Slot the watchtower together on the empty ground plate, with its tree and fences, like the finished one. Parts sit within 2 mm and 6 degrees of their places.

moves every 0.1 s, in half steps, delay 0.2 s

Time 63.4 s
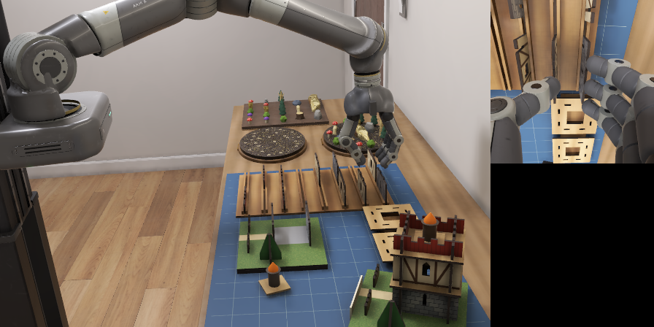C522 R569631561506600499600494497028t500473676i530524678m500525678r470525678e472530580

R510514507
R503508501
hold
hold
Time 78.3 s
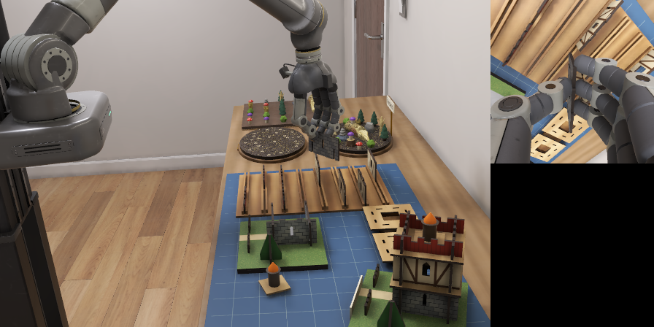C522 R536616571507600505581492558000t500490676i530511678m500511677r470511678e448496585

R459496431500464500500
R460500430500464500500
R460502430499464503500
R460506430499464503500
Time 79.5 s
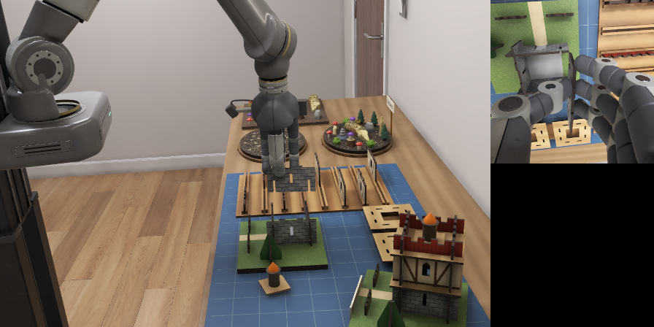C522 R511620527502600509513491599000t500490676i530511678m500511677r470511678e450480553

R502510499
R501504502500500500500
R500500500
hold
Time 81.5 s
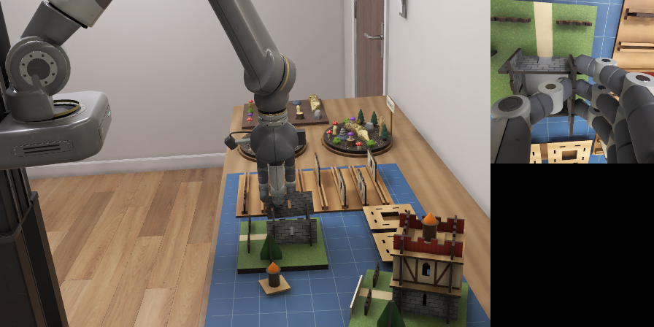C522 R509636524501599511503489599000t500490675i530511678m500511677r470511678e460487547

R500520500t500519491i500485493r500486494e513512499
R502518499e510512498
R502512499e505508498
R500508500e504504498
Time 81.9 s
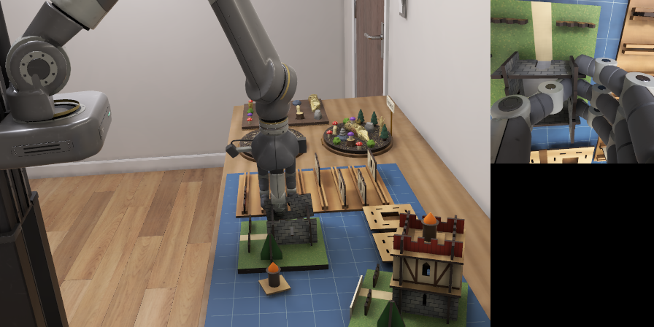C522 R509640524501599511503489599000t500490675i530511678m500511677r470511678e463490548

Re502502499
hold
hold
R502500499t500514494i500489495m500493497r500489495
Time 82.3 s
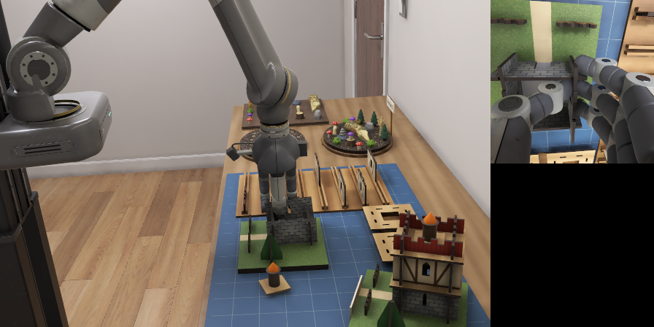C522 R509642524500599511503489599000t500490675i530511678m500511677r470511678e463491548

Rt500505498i500496498m500498499r500496498
Rt500499500i500501500m500501500r500501500
Rt500498500i500502500m500502500r500502500
R500500500t500497500i500503500m500503500r500503500
R500498500t500496500i500504500m500504500r500504500
R498490501496498500500t500490500i500507500m500508500r500507500
R495482502494498501500t500492500m500505500r500505500
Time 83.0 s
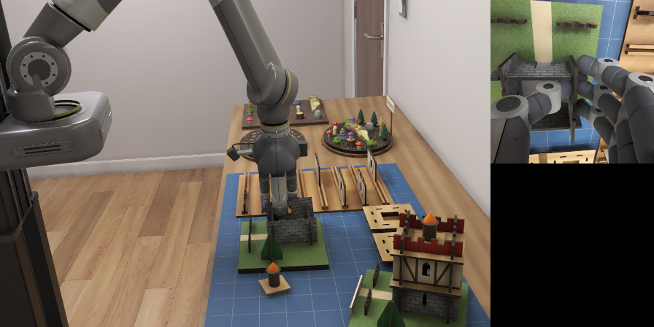C522 R509642524500599511503489599003t500487676i530513678m500514678r470514678e463491548

R495484504494498501500i500504500
R497490503
R500496500498500501500
hold
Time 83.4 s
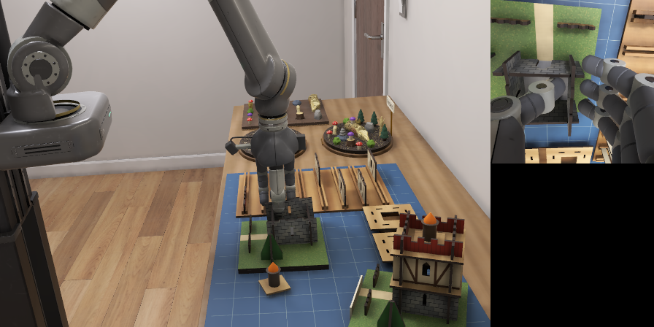C522 R509639525500600507501493600017t500479676i530520678m500520678r470520678e461489551

hold
Rt500504500i500496500m500497500r500495500
Rt500505500i500495500m500496500
Rt500505500i500495500m500496500r500494500
Rt500505500i500495500m500496500r500494500
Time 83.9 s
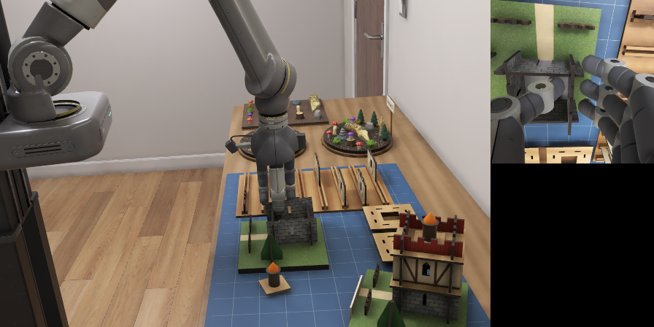C522 R509638525500600507502493600017t500479676i530519678m500519678r470519678e460489552

Rt500505500i500495500m500496500r500494500
Rt500505500i500495500m500496500r500494500
Rt500505500i500494500m500496500r500495500
Rt500501500i500495500m500496500r500499499
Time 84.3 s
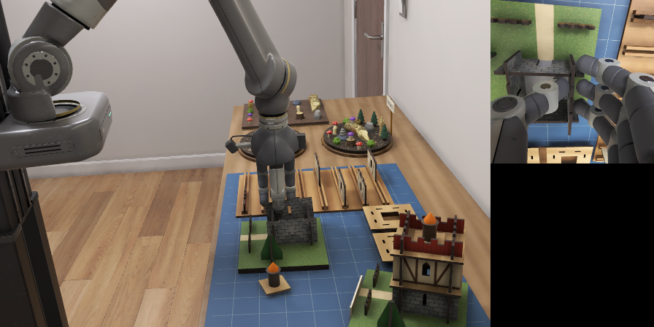C522 R509638525500600507502493600006t500485676i530513678m500514678r470512678e460489552

Rt500500499i500500499m500496500
Rt500500499i500500499m500495500
Rt500510496i500494497m500497498r500493498
Rt500518493i500489497m500494497r500489497
Rt500524489i500486495m500490495r500486495
Rt500522489
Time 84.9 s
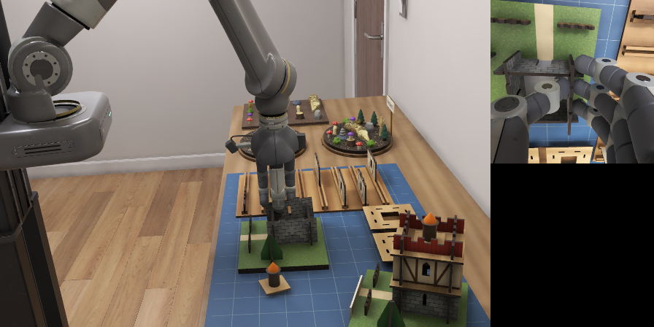C522 R509638525500600507502493600001t500486676i530511678m500510679r470510678e460489552

hold
hold
Rm500490495
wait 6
R502498499501500502500
R506500499500500509500
R511502500498502516500
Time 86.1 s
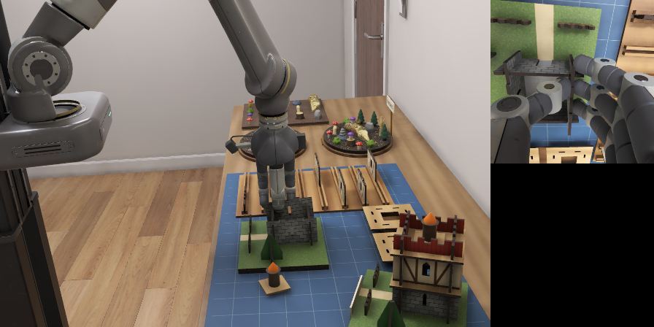C522 R509638525500600507502493600000t500488676i530510679m500510678r470509679e460489552

R509508500499502513500
R504514498
R501514497
R500514500
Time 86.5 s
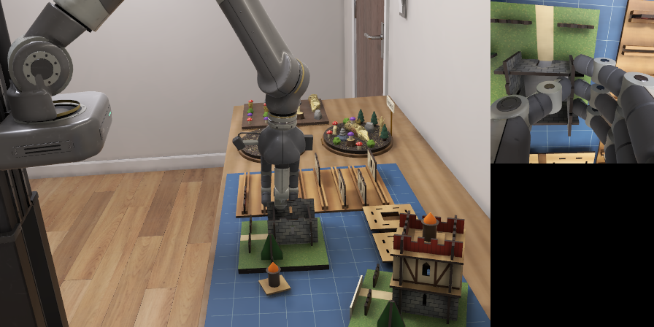C522 R510639525492599507503493600000t500488676i530510679m500510677r470509678e463493554

hold
hold
hold
R500502500
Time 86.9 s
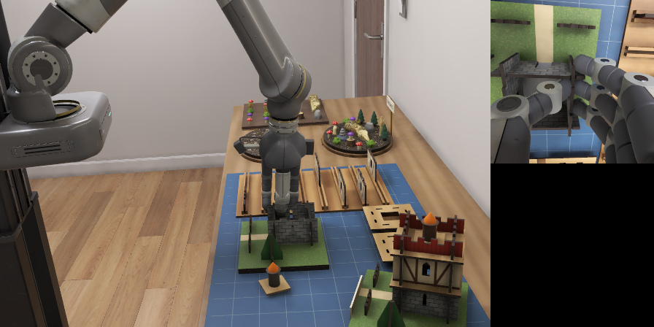C522 R510641525492599507503493600000t500489675i530510679m500510677r470509679e465495554

R502500499
hold
hold
R502502499501500502500
R502504499502500504500
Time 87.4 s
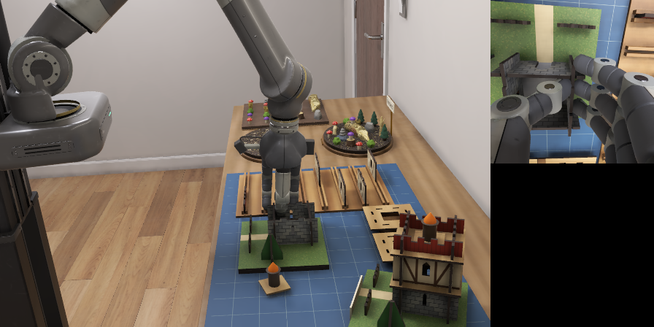C522 R510641525491599507503493600000t500489675i530510679m500510677r470509679e465495554

R502506499
hold
hold
hold
Rt500520490i500486494m500489495
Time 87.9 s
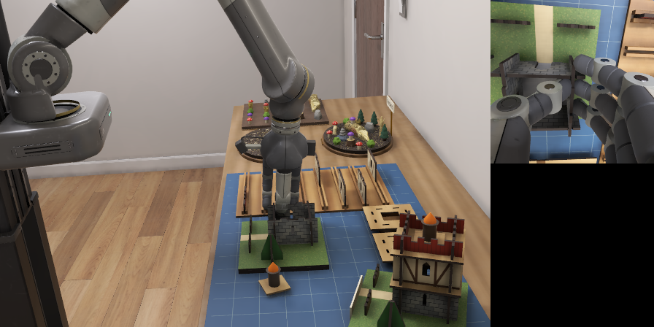C522 R510641525490599508503493600000t500488676i530510679m500510677r470510679e465495553

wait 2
R502502499t500510496i500493497m500495498r500493497
R502500499t500501500i500499500m500500501r500499500
Rt500499500i500501500m500502500r500501500
R500498500t500497500i500503500m500503500r500503500
R500488500t500496499i500504499m500504499r500504499
R502474499500502500500t500492499i500509499m500508499r500509499
R504464498499510498500t500484499i500516499m500516500r500516499
R507460495499520498500t500477501i500521500m500522501r500517500
R514460492500524500500t500473501i500523500m500524501r500524500e487488510
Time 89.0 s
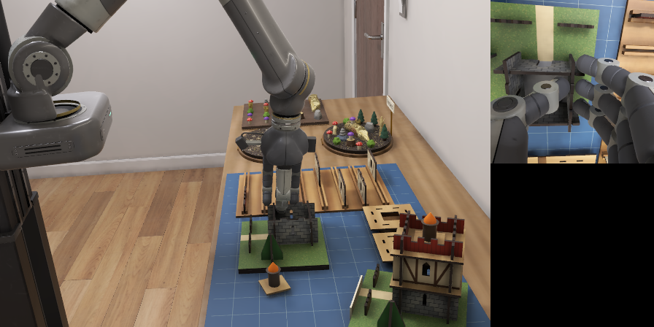C522 R511638524490599508504493600008t500484675i530515678m500515677r470514678e464494553

R523464488500526500500t500471500i500526500m500527500r500522501
R533470485497528499500t500470500i500528500m500527501r500526501
R538478481497526499500t500470500i500530500m500529500r500530500
R539484479499526498500i500524500m500523500r500528499
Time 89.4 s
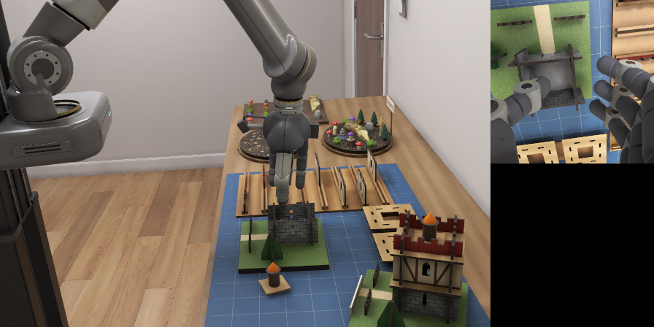C522 R514629523492599509521493598059t500458676i530540678m500541678r470538678e461490555

R540488478499528498500t500483499i500516499m500515499
R542492477497528499500t500489499i500507499
R543496479497526499500
R543500479499526498500t500497500
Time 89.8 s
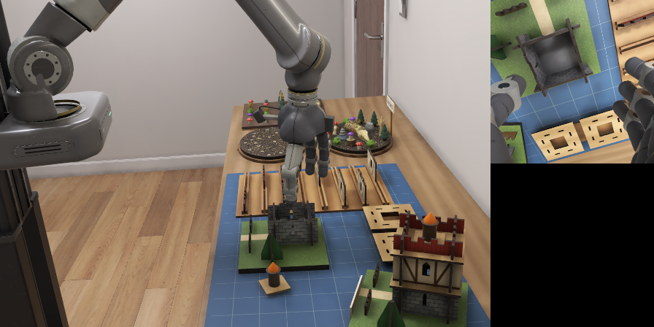C522 R523625518495600509541494591117t500430676i530571679m500570679r470570679e463493555

R542500477499528498500m500501500r500501500e523530503
R542502477497528499500
R544506481497526499500
R541508480497526499500t500501500
